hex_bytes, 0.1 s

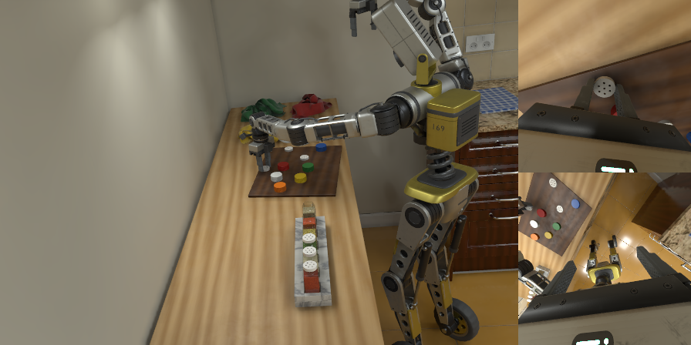R 361 456 2053, 0 100 0, 76 0 65, 110. L -97 941 1923, 0 100 0, 66 0 76, 37. Base. Camera 974, -6 45 89, 99 13 0

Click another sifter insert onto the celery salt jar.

80080080080080080000079E7BB774800800800FC9800800800
